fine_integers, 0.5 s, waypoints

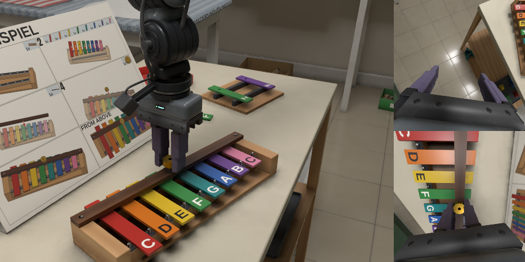R 598 -332 74, 0 0 -100, 24 -97 0, 24. L 456 93 164, 40 -15 -91, -26 -97 5, 94. Base. Camera 1030 160 474, -63 -62 -47, -71 70 2
59788,-33228,7395,31167,3742,-33,2419,45601,9345,16406,29489,-3712,6426,9400,0,0,0

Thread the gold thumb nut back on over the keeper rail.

59767,-33254,7033,31314,-1685,24,2,45645,9337,16419,29487,-3714,6429,9400,0,-3,0
